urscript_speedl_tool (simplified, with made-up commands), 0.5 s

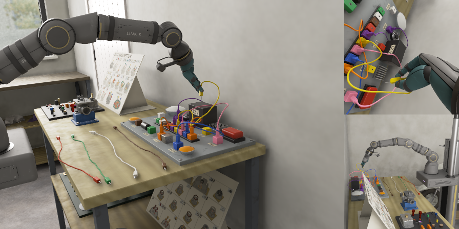R 78 203 1035, 49 85 -18, 5 18 98, 0, tips 7 31 104, 16 46 106, 6 38 53. Base. Camera 378, -2 26 96, 100 6 0

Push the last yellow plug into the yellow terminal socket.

speedl(in_tool([0.049, 0.050, 0.124, -0.03, -0.11, 0.49]), a=5)
rq_move(255)
set_thumb([0.000, 0.000, 0.000])
set_index([0.000, 0.000, 0.000])
set_middle([0.000, 0.000, 0.000])
set_base([0.000, 0.000, 0.000])
